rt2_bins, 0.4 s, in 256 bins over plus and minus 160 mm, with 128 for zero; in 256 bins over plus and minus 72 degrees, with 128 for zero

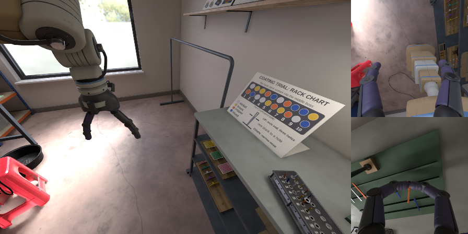R 49 -786 861, 5 5 -100, -99 10 -5, 0, tips 0 -9 129, 0 8 130. L 400 177 1058, 0 0 -100, 0 -100 0, 126, tips 0 75 146, 0 -74 147. Base. Head -2 36. Camera 112 -6 1334, 81 -2 -59, -3 -100 0

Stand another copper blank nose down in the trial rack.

0 160 196 144 153 131 58 255 128 128 128 128 128 128 128 128 128 128 128 128 0 128 128 128 128 128 128 128 128 128 128 128
